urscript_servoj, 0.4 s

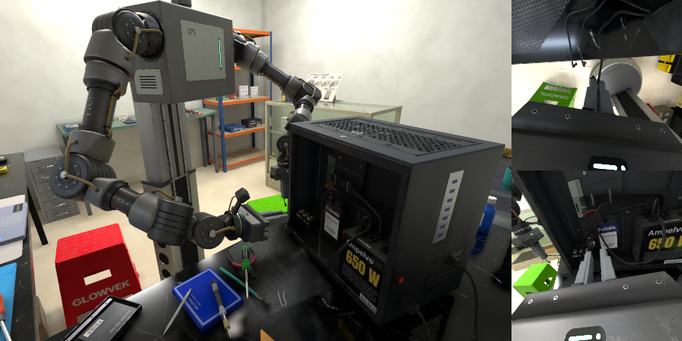R joints 4 34 -18 85 -41 22 17, 495 -203 959, 52 84 -15, 85 -52 2, 14. L joints 55 24 -100 100 -61 -36 121, 376 120 853, 5 -12 -99, -60 -80 6, 3. Torso joints 928. Base. Camera 730 -763 1321, -45 82 -36, 88 47 -2
servoj([0.0734, 0.5912, -0.3210, 1.4852, -0.7129, 0.3812, 0.2897]) # right
rq_move(223) # right
servoj([0.9620, 0.4147, -1.7535, 1.7522, -1.0645, -0.6306, 2.1098]) # left
rq_move(249) # left
set_torso([0.928])
set_base([0.000, 0.000, 0.0000])

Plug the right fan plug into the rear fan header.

servoj([-0.0785, 0.5242, -0.4136, 1.6606, -0.6706, 0.2389, 0.1953]) # right
servoj([0.9722, 0.5240, -1.7268, 1.8233, -0.9859, -0.4906, 1.8974]) # left
rq_move(255) # left
set_base([0.000, 0.000, -0.0002])
